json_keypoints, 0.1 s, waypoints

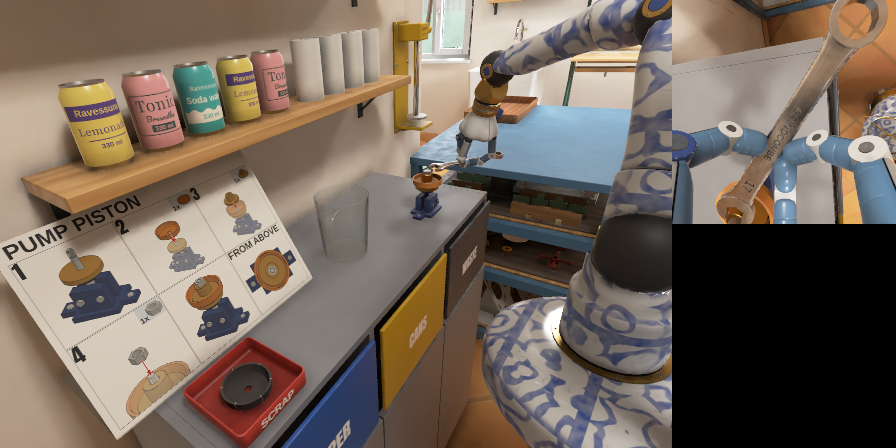R 460 -348 111, 26 -12 -96, -79 54 -28, 10, tips 0 -23 133, 7 5 132, -7 5 132. Base. Camera 62 588 485, 61 -64 -48, -75 -66 -8
{"arm": {"points": [429.5, -333.9, 226.6, 472.3, -356.4, 115.7, 448.3, -339.9, 107.2], "thumb": [0.0, -22.8, 133.2], "index": [6.8, 4.5, 132.3], "middle": [-6.7, 5.2, 132.4]}, "base": [0.0, 0.0, 0.000]}

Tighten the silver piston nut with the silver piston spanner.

{"arm": {"points": [434.7, -319.5, 226.7, 472.0, -340.3, 114.1, 456.1, -329.4, 108.6], "thumb": [0.0, -17.0, 129.9], "index": [1.3, 0.7, 128.1], "middle": [-1.3, 1.2, 128.0]}, "base": [0.4, 0.5, 0.000]}
